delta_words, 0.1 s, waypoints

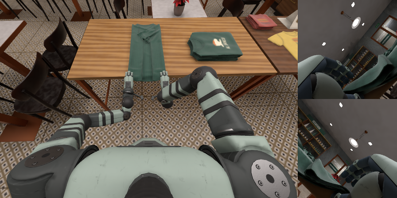R 87 582 465, -4 52 85, -3 -85 52, 31, tips 13 18 104, 17 61 105, 4 61 105, -10 61 102. L -117 582 463, -3 53 85, 1 85 -53, 31, tips 13 -18 105, 18 -61 105, 3 -61 105, -11 -62 102. Base. Head 0 63. Camera 1398, 0 89 45, 100 0 0

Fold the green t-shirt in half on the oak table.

R left 1 up 1 tipaway 0 close 4t500504500i500498500m500500500r500495500 L down 1 tipaway 1 close 4t500496499i500502500m500500500r500504500 B499500500 E500499
